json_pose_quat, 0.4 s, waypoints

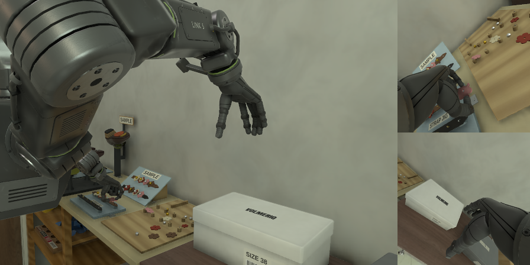R 372 -372 419, 0 0 -100, 100 0 0, 81, tips 13 -10 103, 18 89 104, 3 90 105, -11 90 102, -24 88 86. L 433 289 66, -1 0 -100, -100 -7 1, 14, tips 14 -20 90, 14 -58 91, 6 -37 57, -8 -34 51, -18 -34 46. Base. Camera -104 -767 494, 68 72 -13, 73 -68 2
{"right": {"position": [0.372, -0.372, 0.419], "rotation": [0.001, -0.707, -0.707, 0.000], "gripper": 0.081, "thumb": [0.013, -0.010, 0.103], "index": [0.018, 0.089, 0.104], "middle": [0.003, 0.090, 0.105], "ring": [-0.011, 0.090, 0.102], "little": [-0.024, 0.088, 0.086]}, "left": {"position": [0.433, 0.289, 0.066], "rotation": [0.002, 0.731, -0.682, -0.004], "gripper": 0.014, "thumb": [0.014, -0.020, 0.090], "index": [0.014, -0.058, 0.091], "middle": [0.006, -0.037, 0.057], "ring": [-0.008, -0.034, 0.051], "little": [-0.018, -0.034, 0.046]}, "base": [0.000, 0.000, 0.000]}

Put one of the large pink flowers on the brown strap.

{"left": {"position": [0.466, 0.405, 0.063], "rotation": [-0.002, 0.709, -0.705, 0.000], "gripper": 0.015, "index": [0.014, -0.057, 0.091], "middle": [0.006, -0.037, 0.060], "ring": [-0.008, -0.034, 0.053], "little": [-0.018, -0.033, 0.048]}}
